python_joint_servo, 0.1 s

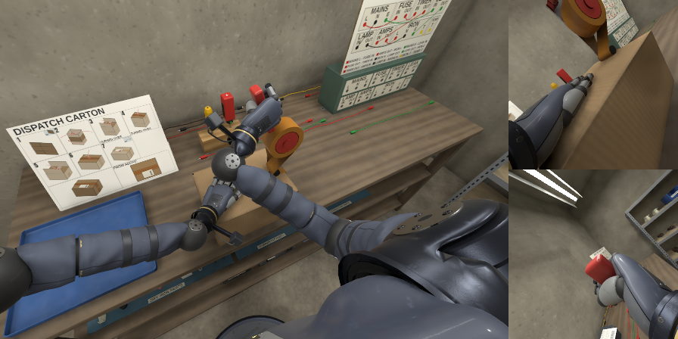R joints 19 18 -29 114 -79 -89 135, 550 -311 410, 92 -39 6, -39 -85 35, 0, tips 10 57 102, 19 35 74, 5 35 73, -9 29 72, -15 23 78. L joints 68 6 -119 87 160 39 -72, 483 -172 86, 30 -36 -88, -58 66 -47, 30, tips 55 -104 74, 27 -143 97, 4 -154 102, -17 -145 97, -40 -123 85. Torso joints 802. Base. Head -31 50. Camera 114 -38 709, 55 -32 -77, -51 -86 0
right.servo_j([0.330, 0.313, -0.502, 1.985, -1.372, -1.553, 2.356])
right.gripper.move(0.000)
right.move_thumb(0.010, 0.057, 0.102)
right.move_index(0.019, 0.035, 0.074)
right.move_middle(0.005, 0.035, 0.073)
right.move_ring(-0.009, 0.029, 0.072)
right.move_little(-0.015, 0.023, 0.078)
left.servo_j([1.184, 0.105, -2.070, 1.517, 2.791, 0.678, -1.258])
left.gripper.move(0.030)
left.move_thumb(0.055, -0.104, 0.074)
left.move_index(0.027, -0.143, 0.097)
left.move_middle(0.004, -0.154, 0.102)
left.move_ring(-0.017, -0.145, 0.097)
left.move_little(-0.040, -0.123, 0.085)
torso.move(0.802)
base.move(0.000, 0.000, 0.000)
head.move(-0.534, 0.881)

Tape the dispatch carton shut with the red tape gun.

right.servo_j([0.348, 0.271, -0.534, 1.960, -1.407, -1.580, 2.345])
right.move_thumb(0.017, 0.080, 0.078)
right.move_index(0.020, 0.037, 0.070)
right.move_middle(0.005, 0.034, 0.070)
right.move_ring(-0.010, 0.028, 0.066)
right.move_little(-0.008, 0.022, 0.072)
left.servo_j([1.219, 0.130, -2.080, 1.582, 2.811, 0.692, -1.280])
left.gripper.move(0.029)
left.move_thumb(0.057, -0.103, 0.075)
left.move_index(0.026, -0.142, 0.099)
left.move_middle(0.004, -0.153, 0.102)
left.move_ring(-0.018, -0.144, 0.098)
head.move(-0.532, 0.880)
